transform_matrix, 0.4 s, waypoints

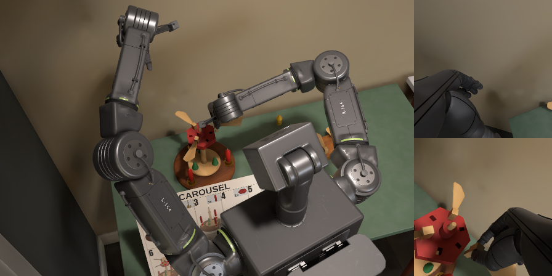R 527 -69 246, -2 0 -100, 98 -20 -2, 1, tips 13 30 104, 13 49 106, 5 38 53, -8 36 47, -19 35 43. L 582 102 587, 0 0 -100, -100 0 0, 81, tips 13 10 103, 18 -89 104, 3 -90 105, -11 -90 102, -24 -88 86. Base. Camera -310 340 1439, 54 -24 -80, -48 -87 -6
right matrix: 0.197 0.980 -0.017 0.527 0.980 -0.197 0.000 -0.069 -0.003 -0.017 -1.000 0.246; gripper: 0.001; thumb: 0.013 0.030 0.104; index: 0.013 0.049 0.106; middle: 0.005 0.038 0.053; ring: -0.008 0.036 0.047; little: -0.019 0.035 0.043
left matrix: 0.000 -1.000 -0.002 0.582 -1.000 0.000 0.001 0.102 -0.001 0.002 -1.000 0.587; gripper: 0.081; thumb: 0.013 0.010 0.103; index: 0.018 -0.089 0.104; middle: 0.003 -0.090 0.105; ring: -0.011 -0.090 0.102; little: -0.024 -0.088 0.086
base: 0.000 0.000 0.000

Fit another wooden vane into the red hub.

right matrix: 0.344 0.939 -0.007 0.538 0.939 -0.344 -0.001 -0.050 -0.003 -0.006 -1.000 0.246; gripper: 0.000; thumb: 0.015 0.047 0.097; index: 0.016 0.031 0.098; ring: -0.008 0.035 0.048; little: -0.018 0.035 0.043
left matrix: 0.000 -1.000 -0.002 0.581 -1.000 0.000 0.001 0.102 -0.001 0.002 -1.000 0.587
